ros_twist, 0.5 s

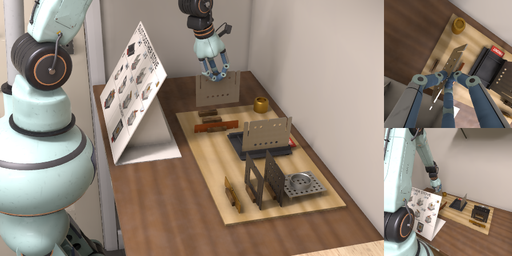R 498 121 981, 31 2 -95, -8 -100 -5, 0, tips 0 -9 146, 4 3 145, -4 3 146. Base. Camera -74 -1288 1697, 28 81 -51, 95 -32 1

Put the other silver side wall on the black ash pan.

twist: {linear: {x: 0.094, y: -0.190, z: 0.023}, angular: {x: -0.06, y: 0.02, z: -0.01}}
gripper: {position: 0.004}
thumb: {thumb_x: 0.000, thumb_y: 0.000, thumb_z: 0.000}
index: {index_x: 0.000, index_y: 0.000, index_z: 0.000}
middle: {middle_x: 0.000, middle_y: 0.000, middle_z: 0.000}
cmd_vel: {linear: {x: 0.000, y: 0.000}, angular: {z: 0.000}}
